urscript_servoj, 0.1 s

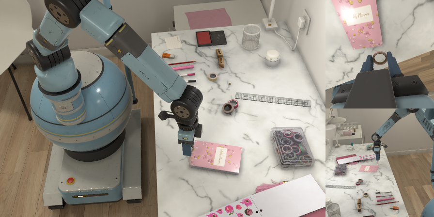R joints -37 39 19 98 -17 46 -10, 592 522 103, -1 0 -100, 96 -28 0, 39. Camera 1386 479 1146, -69 -3 -73, 4 100 -8
servoj([-0.6449, 0.6891, 0.3312, 1.7095, -0.2902, 0.7976, -0.1808])
rq_move(149)

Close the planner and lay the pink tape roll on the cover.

servoj([-0.6512, 0.7224, 0.3198, 1.7030, -0.3020, 0.7679, -0.1763])
rq_move(159)
